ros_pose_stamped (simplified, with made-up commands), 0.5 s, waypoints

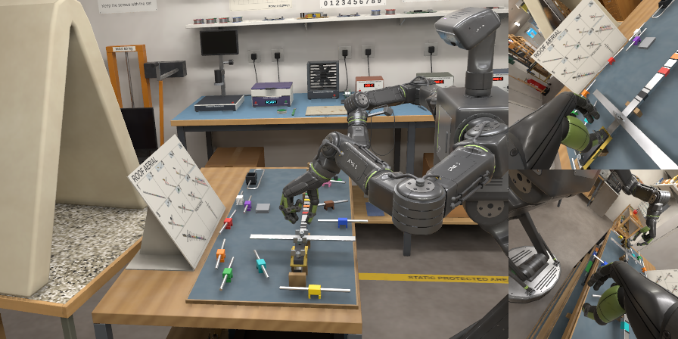R 297 -256 124, -1 0 -100, -1 100 0, 32, tips 15 23 124, 24 71 125, 7 71 126, -10 40 66, -21 39 59. L 470 180 136, -1 1 -100, -97 26 1, 22, tips 15 -28 124, 24 -65 125, 7 -65 125, -10 -40 66, -21 -40 59. Base. Camera 378 1431 683, 15 -94 -31, -99 -14 -5
right_pose: {position: {x: 0.2974, y: -0.2556, z: 0.1243}, orientation: {x: 0.004, y: -1.000, z: -0.002, w: 0.003}}
right_gripper: {position: 0.0323}
right_thumb: {thumb_x: 0.0151, thumb_y: 0.0234, thumb_z: 0.1240}
right_index: {index_x: 0.0240, index_y: 0.0706, index_z: 0.1254}
right_middle: {middle_x: 0.0068, middle_y: 0.0707, middle_z: 0.1256}
right_ring: {ring_x: -0.0097, ring_y: 0.0400, ring_z: 0.0657}
right_little: {little_x: -0.0214, little_y: 0.0393, little_z: 0.0593}
left_pose: {position: {x: 0.4705, y: 0.1796, z: 0.1363}, orientation: {x: 0.610, y: -0.792, z: -0.004, w: 0.000}}
left_gripper: {position: 0.0216}
left_thumb: {thumb_x: 0.0150, thumb_y: -0.0284, thumb_z: 0.1243}
left_index: {index_x: 0.0240, index_y: -0.0648, index_z: 0.1252}
left_middle: {middle_x: 0.0065, middle_y: -0.0650, middle_z: 0.1248}
left_ring: {ring_x: -0.0103, ring_y: -0.0403, ring_z: 0.0659}
left_little: {little_x: -0.0214, little_y: -0.0397, little_z: 0.0589}
base: {forward: 0.0000, left: 0.0000, turn_left: 0.000}

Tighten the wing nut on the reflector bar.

right_pose: {position: {x: 0.2977, y: -0.2562, z: 0.1241}, orientation: {x: 0.004, y: -1.000, z: -0.002, w: 0.002}}
right_gripper: {position: 0.0328}
right_thumb: {thumb_x: 0.0150, thumb_y: 0.0235, thumb_z: 0.1240}
right_index: {index_x: 0.0241, index_y: 0.0709, index_z: 0.1255}
right_middle: {middle_x: 0.0067, middle_y: 0.0708, middle_z: 0.1256}
right_ring: {ring_x: -0.0097, ring_y: 0.0401, ring_z: 0.0653}
right_little: {little_x: -0.0213, little_y: 0.0395, little_z: 0.0595}
left_pose: {position: {x: 0.4695, y: 0.1445, z: 0.1304}, orientation: {x: 0.926, y: -0.376, z: -0.003, w: 0.004}}
left_gripper: {position: 0.0217}
left_thumb: {thumb_x: 0.0150, thumb_y: -0.0285, thumb_z: 0.1246}
left_index: {index_x: 0.0240, index_y: -0.0640, index_z: 0.1252}
left_ring: {ring_x: -0.0104, ring_y: -0.0402, ring_z: 0.0655}
left_little: {little_x: -0.0214, little_y: -0.0387, little_z: 0.0597}
base: {forward: 0.0000, left: -0.0001, turn_left: 0.000}
